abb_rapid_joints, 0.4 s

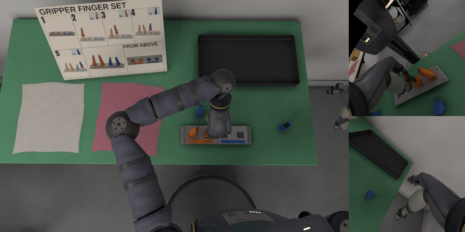R joints 74 85 -50 132 78 -83 46, 430 -330 200, 0 0 -100, 100 0 0, 96, tips 15 -12 123, 21 106 124, 4 106 125, -13 107 122, -28 104 102. L joints 90 22 -87 94 125 -104 -105, 396 59 114, 1 -1 -100, 100 -4 1, 7, tips 15 -29 124, 16 -57 125, 7 -45 63, -10 -42 56, -22 -42 51. Torso joints 594. Base. Camera 219 197 1040, 25 -2 -97, -6 -100 0
T_ROB_R: MoveAbsJ [73.6,84.7,-50.4,131.5,77.6,-82.7,46.0], vmax, fine, tool0;
T_ROB_R: g_MoveTo 96.0;
T_ROB_R: Set_thumb [15.0,-12.1,123.1];
T_ROB_R: Set_index [21.1,105.7,124.2];
T_ROB_R: Set_middle [4.0,106.3,125.3];
T_ROB_R: Set_ring [-12.5,106.7,121.6];
T_ROB_R: Set_little [-28.1,104.4,102.2];
T_ROB_L: MoveAbsJ [89.9,22.1,-87.1,94.2,125.4,-103.8,-105.3], vmax, fine, tool0;
T_ROB_L: g_MoveTo 7.0;
T_ROB_L: Set_thumb [15.2,-29.1,124.2];
T_ROB_L: Set_index [16.2,-57.1,125.4];
T_ROB_L: Set_middle [6.6,-45.1,62.8];
T_ROB_L: Set_ring [-9.9,-41.9,56.3];
T_ROB_L: Set_little [-21.6,-41.8,51.3];
Set_torso [593.8];
Set_base [0.0,0.0,0.0];

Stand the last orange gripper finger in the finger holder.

T_ROB_R: Set_thumb [14.9,-12.0,123.1];
T_ROB_L: MoveAbsJ [88.6,22.2,-87.5,94.3,123.9,-103.2,-106.0], vmax, fine, tool0;
T_ROB_L: g_MoveTo 0.0;
T_ROB_L: Set_thumb [16.2,-40.4,121.5];
T_ROB_L: Set_index [17.8,-46.3,122.1];
T_ROB_L: Set_middle [6.6,-45.1,62.6];
T_ROB_L: Set_ring [-10.4,-41.4,56.8];
T_ROB_L: Set_little [-21.0,-40.9,51.9];
